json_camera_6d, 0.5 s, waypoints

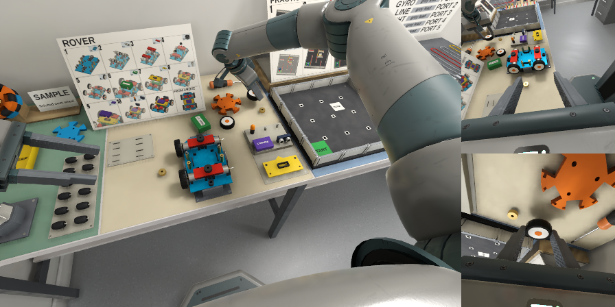R 96 -241 850, 42 26 87, -55 -68 48, 55. L -304 23 471, 79 16 59, 27 77 -58, 70. Base. Camera 587, 0 -60 -80
{"right": {"position": [0.096, -0.241, 0.850], "rotation": [-0.717, 0.682, 0.145, -0.554, -0.683, 0.475], "gripper": 0.055}, "left": {"position": [-0.304, 0.023, 0.471], "rotation": [0.550, -0.614, -0.566, 0.271, 0.772, -0.575], "gripper": 0.070}, "base": [0.000, 0.000, 0.000]}

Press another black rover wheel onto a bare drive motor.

{"right": {"position": [0.075, -0.162, 0.748], "rotation": [-0.895, 0.356, -0.268, -0.440, -0.800, 0.408], "gripper": 0.045}, "left": {"position": [-0.303, 0.023, 0.470], "rotation": [0.551, -0.614, -0.565, 0.271, 0.772, -0.575], "gripper": 0.070}, "base": [0.000, 0.000, 0.000]}
